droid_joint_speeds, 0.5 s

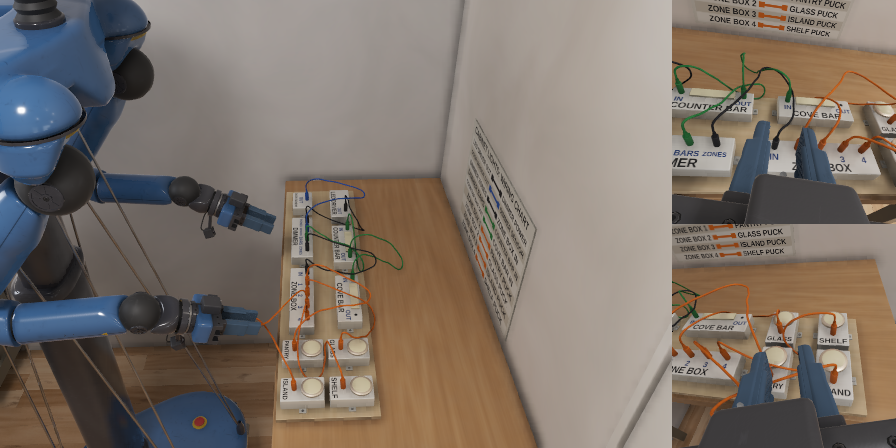R joints -6 -49 139 19 -24 -22, 347 -160 202, 90 22 -38, 25 -97 3, 25. L joints -11 -46 139 -10 -27 10, 364 177 205, 91 -10 -40, -12 -99 -2, 25. Torso joints 788. Base. Camera 480 -974 1059, 4 80 -60, 100 -4 1

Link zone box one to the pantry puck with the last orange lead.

[0.06, -0.04, 0.05, 0.07, -0.01, -0.08, 0.73, 0.05, -0.06, 0.04, 0.05, 0.05, -0.08, 0.73, 0.000, 0.000, 0.000, 0.000]
